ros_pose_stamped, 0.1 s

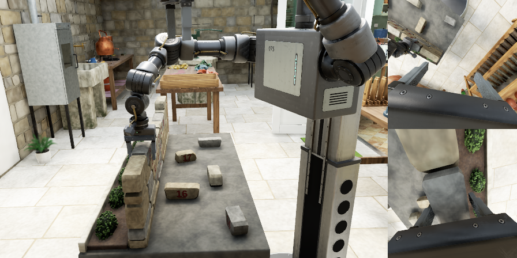R 604 -178 224, -1 -2 -100, 94 -35 0, 76. L 544 141 671, 0 0 -100, 0 100 0, 110. Base. Camera 802 936 702, -32 -89 -32, -94 35 -3
right_pose: {position: {x: 0.6043, y: -0.1783, z: 0.2242}, orientation: {x: 0.821, y: 0.571, z: -0.010, w: 0.008}}
right_gripper: {position: 0.0759}
left_pose: {position: {x: 0.5439, y: 0.1409, z: 0.6710}, orientation: {x: 0.000, y: -1.000, z: 0.000, w: 0.000}}
left_gripper: {position: 0.1100}
base: {forward: 0.0000, left: 0.0000, turn_left: 0.000}

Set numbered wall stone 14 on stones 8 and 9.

right_pose: {position: {x: 0.6045, y: -0.1781, z: 0.2307}, orientation: {x: 0.821, y: 0.571, z: -0.010, w: 0.008}}
left_pose: {position: {x: 0.5439, y: 0.1410, z: 0.6710}, orientation: {x: 0.000, y: -1.000, z: 0.000, w: 0.000}}
